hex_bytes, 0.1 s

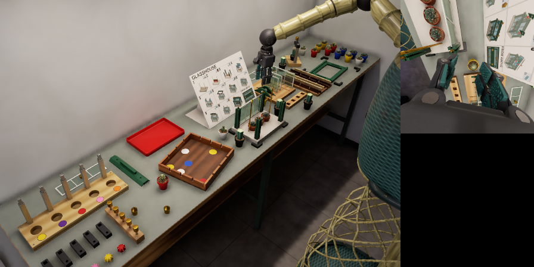R 336 924 1649, 0 100 0, -37 0 93, 50. Base. Camera 1134, 0 62 79, 100 0 0

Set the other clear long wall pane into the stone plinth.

75B89A7FB80480A8E48DB800800800
